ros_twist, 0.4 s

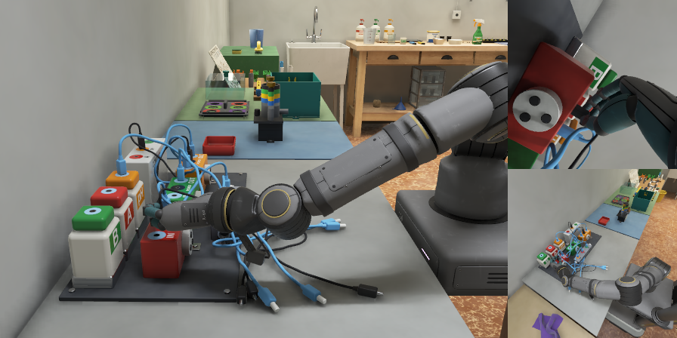R 623 165 98, 50 -84 -23, 87 49 8, 6, tips 12 31 104, 18 51 106, 4 49 105. Base. Camera 476 863 415, 0 -94 -33, -100 0 0

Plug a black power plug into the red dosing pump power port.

twist: {linear: {x: 0.001, y: 0.002, z: 0.010}, angular: {x: 0.01, y: 0.07, z: 0.00}}
gripper: {position: 0.000}
thumb: {thumb_x: 0.000, thumb_y: 0.000, thumb_z: 0.000}
index: {index_x: 0.000, index_y: 0.000, index_z: 0.000}
middle: {middle_x: 0.000, middle_y: 0.000, middle_z: 0.000}
cmd_vel: {linear: {x: 0.000, y: 0.000}, angular: {z: 0.000}}
